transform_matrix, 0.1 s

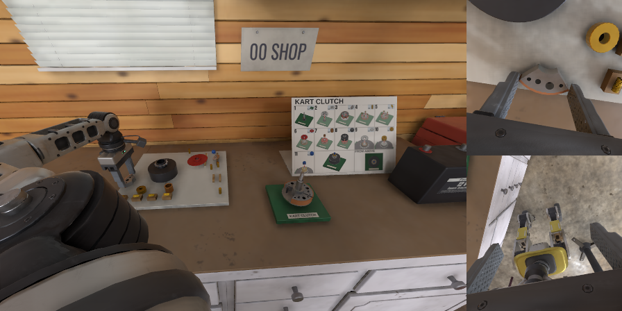R 326 -103 433, 0 0 -100, 0 -100 0, 110. L 117 687 36, -1 0 -100, -64 -77 0, 62. Base. Head 50 33. Camera 97 68 445, 54 64 -54, 77 -64 0
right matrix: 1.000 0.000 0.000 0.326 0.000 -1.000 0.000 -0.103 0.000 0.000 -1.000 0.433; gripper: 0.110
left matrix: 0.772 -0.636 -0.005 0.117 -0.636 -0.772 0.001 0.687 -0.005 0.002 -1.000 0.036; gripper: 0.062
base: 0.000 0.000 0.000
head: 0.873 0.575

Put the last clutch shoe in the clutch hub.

right matrix: 1.000 0.000 0.000 0.325 0.000 -1.000 0.000 -0.103 0.000 0.000 -1.000 0.433
left matrix: 0.772 -0.636 -0.005 0.117 -0.636 -0.772 0.002 0.687 -0.005 0.002 -1.000 0.043; gripper: 0.052
